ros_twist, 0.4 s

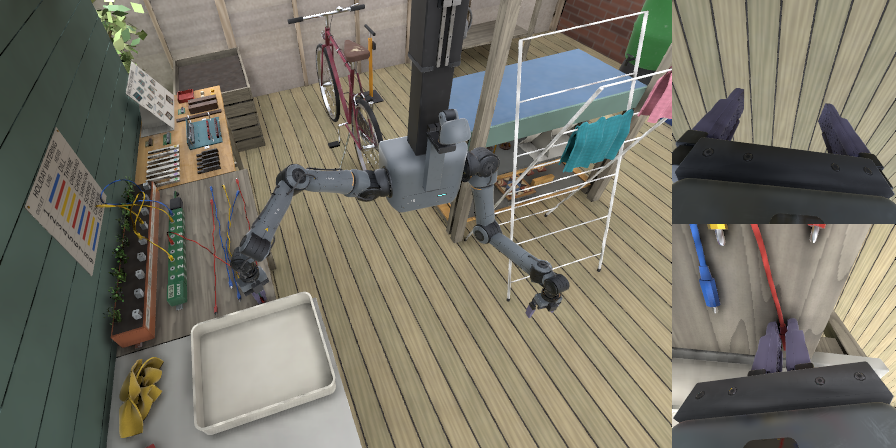R 363 -732 813, 9 4 -100, -42 91 0, 12. L 494 391 442, 0 0 -100, 0 100 0, 94. Base. Camera 1153 -515 1976, -67 8 -74, 20 98 -9

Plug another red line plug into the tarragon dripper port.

right_twist: {linear: {x: -0.007, y: -0.013, z: 0.053}, angular: {x: -0.05, y: 0.01, z: 0.04}}
right_gripper: {position: 0.000}
left_twist: {linear: {x: 0.000, y: 0.000, z: 0.000}, angular: {x: 0.00, y: 0.00, z: 0.00}}
left_gripper: {position: 0.094}
cmd_vel: {linear: {x: 0.000, y: 0.000}, angular: {z: 0.000}}
